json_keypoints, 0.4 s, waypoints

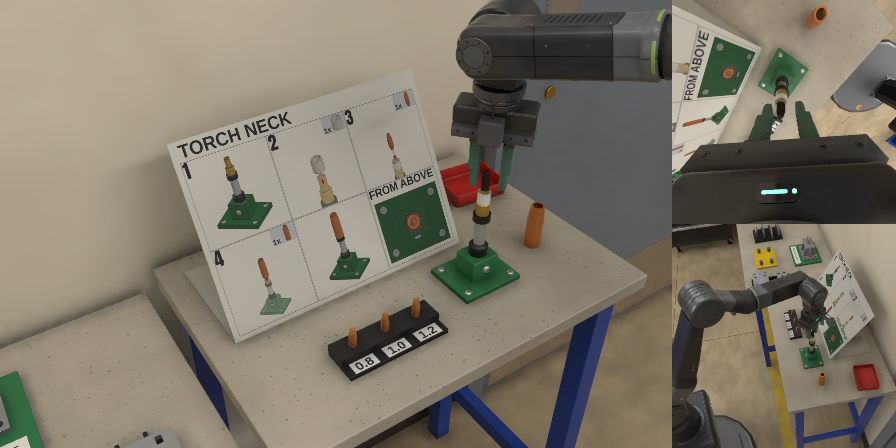R 653 84 1009, 0 0 -100, -89 -45 0, 30. Camera 157 820 1574, 60 -53 -60, -68 -73 -3
{"arm": {"points": [653.4, 83.9, 1128.9, 675.7, 95.1, 1008.8, 630.9, 72.3, 1008.9]}}

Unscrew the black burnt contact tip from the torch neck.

{"arm": {"points": [653.0, 84.7, 1125.1, 675.7, 95.8, 1005.2, 630.8, 73.0, 1005.1]}}
